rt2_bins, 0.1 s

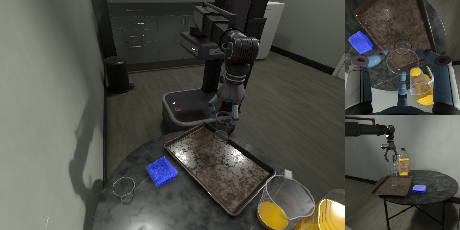R 241 679 646, 0 0 -100, -79 62 0, 65, tips 0 -41 147, 35 20 147, -35 20 147. Camera 589 1114 1042, -24 -76 -60, -96 30 1

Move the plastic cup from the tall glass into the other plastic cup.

0 128 128 131 128 128 128 146 128 128 128 128 128 128 128 129 128
